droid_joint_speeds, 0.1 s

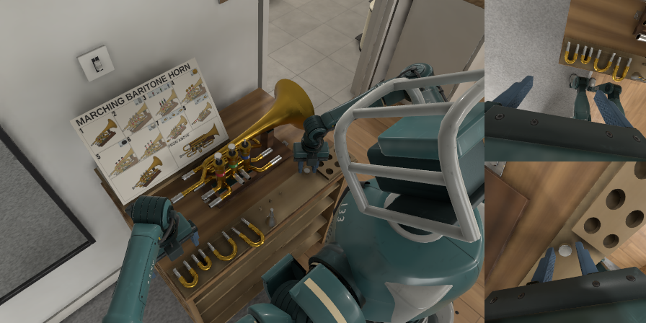R joints 85 47 -115 105 -102 63 -79, 417 -220 25, 0 0 -100, -64 -77 0, 37. L joints 130 77 -123 125 -80 90 -135, 349 328 247, 1 0 -100, 0 -100 0, 110. Torso joints 356. Base. Camera -20 396 1037, 48 -37 -80, -64 -77 -3

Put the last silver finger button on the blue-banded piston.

[0.00, 0.00, 0.00, 0.00, 0.00, 0.00, 0.00, 0.66, 0.00, 0.00, 0.00, 0.00, 0.00, 0.00, 0.00, 0.00, 0.000, 0.000, 0.000, 0.00]
